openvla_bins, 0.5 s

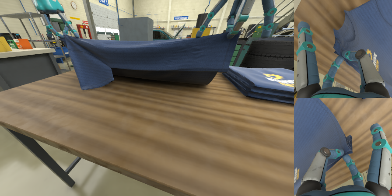R 223 -171 263, 3 80 60, -31 58 -75, 0, tips 0 -7 120, 75 0 122, 0 7 120, -76 0 122. L -366 -271 428, 4 80 60, 31 -58 75, 0, tips 0 7 120, 85 0 118, 0 -7 120, -78 0 121. Base. Head 26 32. Camera 196, 0 -85 -52

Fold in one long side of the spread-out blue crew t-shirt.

135 90 128 137 129 126 0 128 128 128 128 128 128 128 128 128 128 128 128 135 90 129 137 129 126 0 128 128 128 128 128 128 128 128 128 128 128 128 128 128 128 128 128
